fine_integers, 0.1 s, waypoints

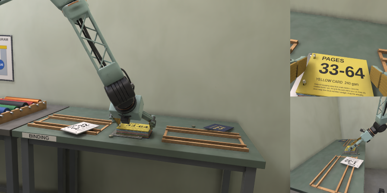R 628 -741 47, 80 14 -58, 17 -99 -1, 149. Base. Camera -379 -1149 369, 93 34 -17, 35 -94 5
62803,-74122,4689,-27110,-2213,-14004,14863,0,0,0

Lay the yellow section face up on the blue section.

62811,-74126,4731,-27066,-2328,-13981,17186,1,13,1
